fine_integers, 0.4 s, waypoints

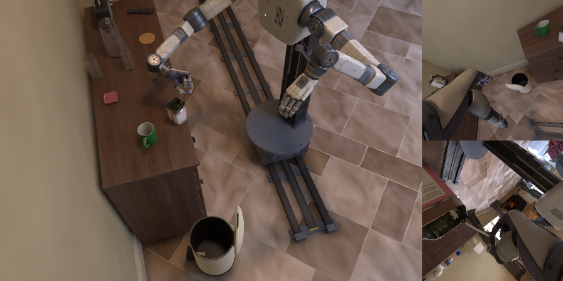R 618 -31 1005, 18 97 -18, -92 10 -38, 0, tips 18 36 106, 20 48 106, 7 45 63, -10 43 56, -22 41 51. L 422 429 1209, 0 0 -100, -100 0 0, 96, tips 15 12 123, 21 -106 124, 4 -106 125, -13 -107 122, -28 -104 102. Base. Camera 1149 1020 2323, -29 -48 -83, -80 59 -7
61797,-3092,100549,-14053,11300,7147,0,1756,3600,10557,1982,4758,10644,667,4483,6250,-1043,4308,5580,-2195,4136,5109,42153,42918,120859,-22209,22217,3,9600,1501,1199,12308,2112,-10566,12424,401,-10619,12530,-1257,-10690,12154,-2816,-10436,10223,0,0,0

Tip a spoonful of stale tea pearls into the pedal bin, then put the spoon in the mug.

61939,-3207,97490,-14205,11206,6996,0,1954,5092,9657,2291,3599,9741,664,4485,6242,-1066,4341,5552,-2133,4062,5114,42130,42917,120868,-22209,22217,0,9600,1501,1195,12310,2112,-10563,12425,401,-10616,12531,-1257,-10692,12153,-2817,-10435,10224,-5,-12,1
